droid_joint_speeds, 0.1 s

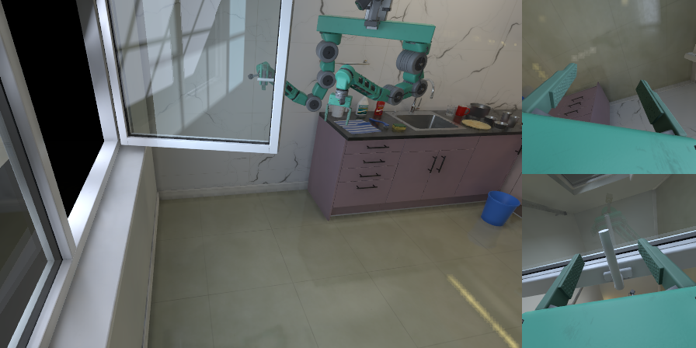R joints 66 -8 16 117 125 -109 69, 371 -477 1390, 92 39 0, 0 0 -100, 94. L joints -42 -30 94 51 64 -152 106, 324 -60 1223, 0 0 -100, 0 -100 0, 104. Torso joints 539. Base. Camera 1986 158 1791, -81 -31 -50, -39 92 6

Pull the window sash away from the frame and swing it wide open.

[0.62, 0.06, 0.05, -0.12, 0.76, -0.75, 0.42, 0.00, 0.00, 0.01, 0.00, 0.00, 0.00, 0.00, 0.00, 0.00, 0.000, 0.000, 0.000, 0.00]
